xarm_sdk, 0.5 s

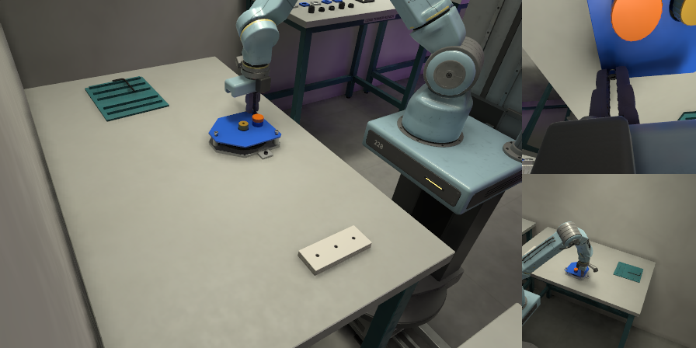R 448 -257 48, 0 0 -100, 99 11 0, 8. Base. Camera 924 501 543, -44 -65 -62, -85 52 6
arm.set_servo_cartesian([447.6, -257.0, 48.4, 180.0, 0.0, 96.2])
arm.set_gripper_position(94)
base.move(0.0, 0.0, 0.0)

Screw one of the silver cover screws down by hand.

arm.set_servo_cartesian([449.2, -253.2, 48.3, 180.3, 0.5, 30.7])
arm.set_gripper_position(0)
